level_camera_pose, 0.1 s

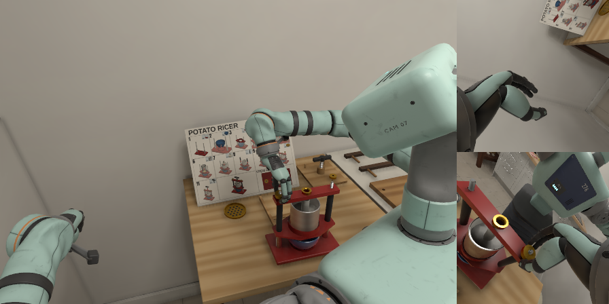R 110 521 648, 0 100 0, 33 0 -94, 34, tips 13 16 104, 18 62 105, 3 63 105. L -381 474 473, -36 90 24, 6 28 -96, 34, tips 12 -16 104, 18 -63 105, 4 -63 105. Base. Camera 745, -3 50 86, 100 7 0
R527630412500600500533500406034t500500500i500500500m500500500 L405618368464590524506528404034t500500500i500500500m500500500 B500500500

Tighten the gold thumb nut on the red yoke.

R527630412500600500552500415033t501500500i500501500 L404619368
